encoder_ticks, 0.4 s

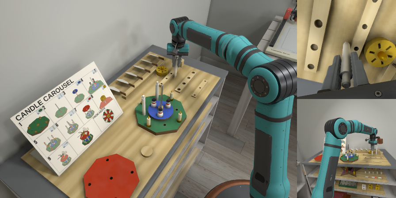R joints 36 17 85 0 78 29, 677 -456 99, 0 0 -100, 91 42 0, 17. Base. Camera 323 521 834, 34 -63 -70, -88 -48 0
2463,2241,3014,2047,2936,2373,17,0,0,2048

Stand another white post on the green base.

2463,2237,3008,2050,2944,2373,0,0,0,2048
